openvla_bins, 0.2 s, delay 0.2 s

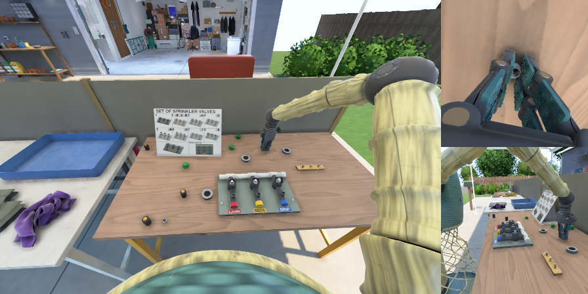R 295 3 973, 0 76 65, 6 65 -76, 12. Base. Head 0 41. Camera 665, 0 -76 -65

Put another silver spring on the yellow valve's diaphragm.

127 122 120 128 128 128 20 128 128 128 128 128
